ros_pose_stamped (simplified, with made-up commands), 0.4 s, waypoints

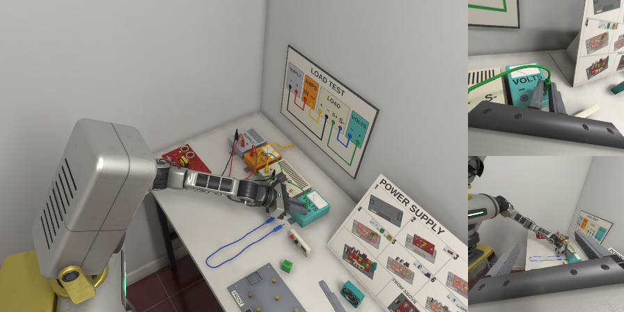R 424 -140 1271, -17 98 -7, 90 18 40, 110. L 632 297 928, 88 -16 -46, -17 -98 1, 12. Base. Camera 253 -402 1961, 14 68 -72, 98 -20 0
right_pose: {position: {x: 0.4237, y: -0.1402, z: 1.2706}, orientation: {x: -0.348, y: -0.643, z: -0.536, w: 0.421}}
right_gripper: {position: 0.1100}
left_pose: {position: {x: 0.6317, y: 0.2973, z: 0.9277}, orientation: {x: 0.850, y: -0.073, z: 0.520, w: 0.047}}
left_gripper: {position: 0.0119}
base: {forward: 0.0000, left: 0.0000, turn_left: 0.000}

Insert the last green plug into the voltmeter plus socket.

right_pose: {position: {x: 0.4237, y: -0.1401, z: 1.2706}, orientation: {x: -0.348, y: -0.643, z: -0.536, w: 0.421}}
left_pose: {position: {x: 0.6306, y: 0.2979, z: 0.8973}, orientation: {x: 0.862, y: -0.074, z: 0.499, w: 0.045}}
left_gripper: {position: 0.0000}
base: {forward: -0.0001, left: 0.0000, turn_left: 0.000}
